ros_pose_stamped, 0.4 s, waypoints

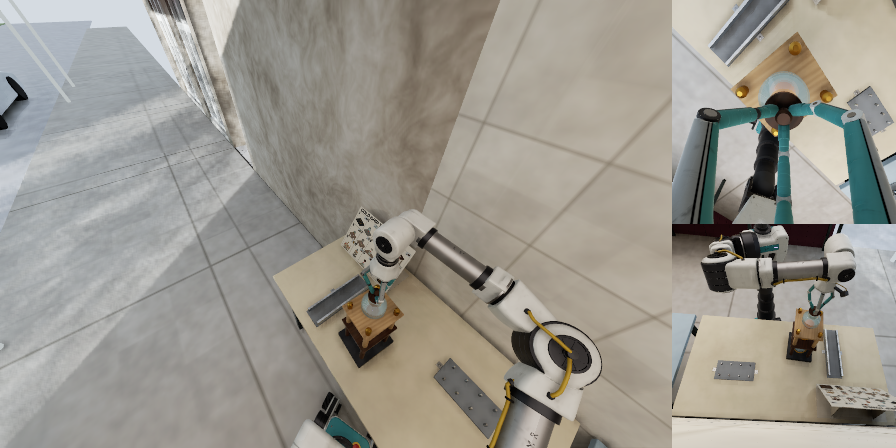R 439 100 447, 0 1 -100, -9 -100 -1, 14, tips 0 -14 198, 12 7 198, -12 7 198. Base. Camera 60 36 1150, 60 35 -71, 50 -87 0
pose: {position: {x: 0.4394, y: 0.1001, z: 0.4470}, orientation: {x: -0.999, y: 0.044, z: -0.001, w: 0.004}}
gripper: {position: 0.0145}
thumb: {thumb_x: 0.0000, thumb_y: -0.0142, thumb_z: 0.1979}
index: {index_x: 0.0117, index_y: 0.0065, index_z: 0.1982}
middle: {middle_x: -0.0116, middle_y: 0.0066, middle_z: 0.1982}
base: {forward: 0.0000, left: 0.0000, turn_left: 0.000}

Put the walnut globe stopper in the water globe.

pose: {position: {x: 0.4398, y: 0.1005, z: 0.4350}, orientation: {x: -0.999, y: 0.044, z: -0.001, w: 0.004}}
gripper: {position: 0.0000}
thumb: {thumb_x: 0.0000, thumb_y: -0.0058, thumb_z: 0.1955}
index: {index_x: 0.0008, index_y: 0.0005, index_z: 0.1944}
middle: {middle_x: 0.0003, middle_y: -0.0006, middle_z: 0.1933}
base: {forward: 0.0000, left: -0.0001, turn_left: 0.000}
